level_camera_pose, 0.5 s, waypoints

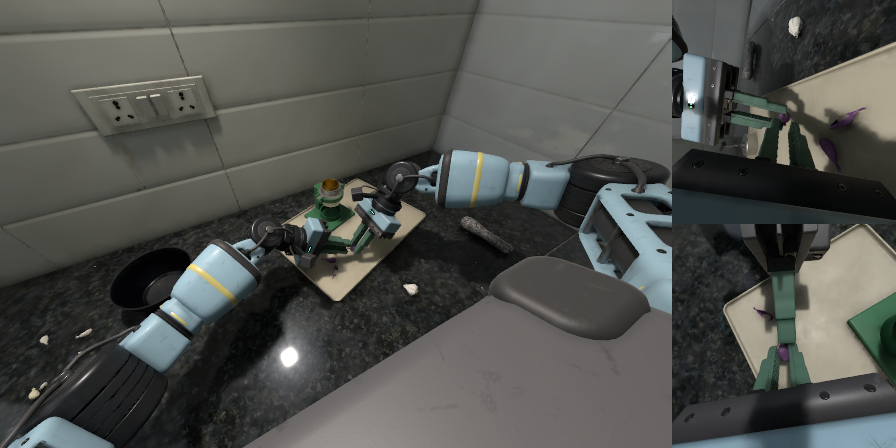R 53 467 387, -47 85 -24, -46 0 89, 14. L 22 464 382, 85 47 26, -42 88 -21, 14. Base. Head -27 45. Camera 515, 0 71 71, 100 0 0
R513617347453585476454500589014 L506616345585547526458588479014 B500500500 E500500

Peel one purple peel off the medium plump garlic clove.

R513617347453585476454499589012 L506616346585547526458588479000
